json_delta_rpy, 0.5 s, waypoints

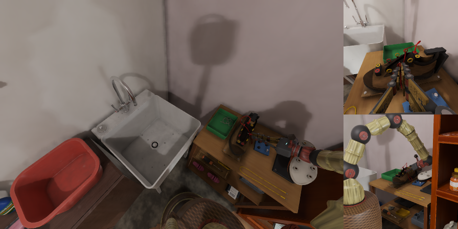R 636 35 119, 15 85 -51, 98 -17 0, 2. Base. Head 39 54. Camera 36 235 842, 46 37 -81, 62 -78 0

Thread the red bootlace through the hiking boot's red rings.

{"arm": {"position": {"x": -0.9, "y": 4.4, "z": 0.0}, "rotation": {"roll": 0.8, "pitch": -0.1, "yaw": -0.1}, "grip": 0.00}, "base": {"forward": 0.5, "left": 0.3, "turn_left": 0.0}, "head": {"pan": -0.1, "tilt": 0.0}}
